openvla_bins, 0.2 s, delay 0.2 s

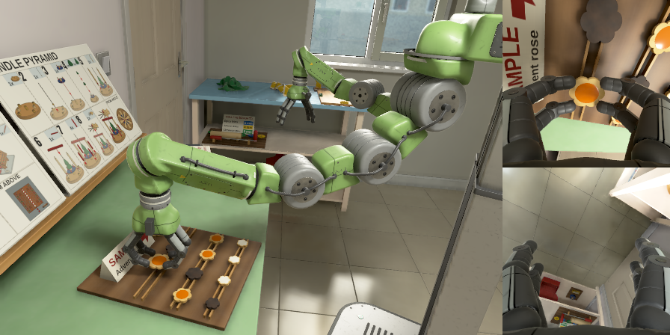R 188 -200 1543, -6 91 41, -92 11 -37, 126, tips 18 -74 147, 18 74 147, -18 74 147, -18 -74 147. L -202 207 797, -6 91 41, 100 8 -4, 28, tips 18 23 131, 18 -20 130, -18 -21 130, -18 22 131. Base. Camera 566, 5 -91 -41

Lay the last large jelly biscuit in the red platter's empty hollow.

128 128 128 128 128 128 255 128 128 128 128 128 128 128 128 128 128 128 128 143 114 162 129 133 130 26 128 128 128 128 128 128 128 128 128 128 128 128 128 128 128
